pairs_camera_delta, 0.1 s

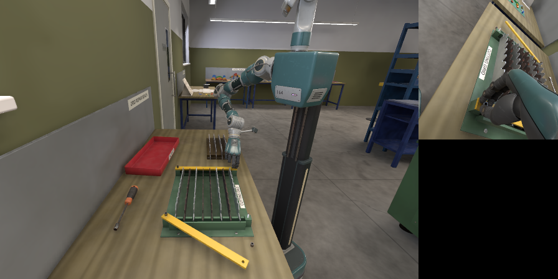R 132 133 988, -4 92 40, -13 39 -91, 0, tips 16 38 124, 24 53 125, 6 52 125, -10 40 61, -21 39 55. Base. Camera 553, 2 -93 -38

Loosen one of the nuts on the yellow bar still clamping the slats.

position x=+0 y=+1 z=-1 rotation rx=+0.2 ry=-18.5 rz=-8.1 thumb thumb_x=+1 thumb_y=+15 thumb_z=-5 index index_x=-1 index_y=-6 index_z=-3 middle middle_x=+0 middle_y=-5 middle_z=-3 ring ring_x=+0 ring_y=+0 ring_z=-3 little little_x=+1 little_y=+0 little_z=-1 | base forward=+0 left=+0 turn_left=+0.0
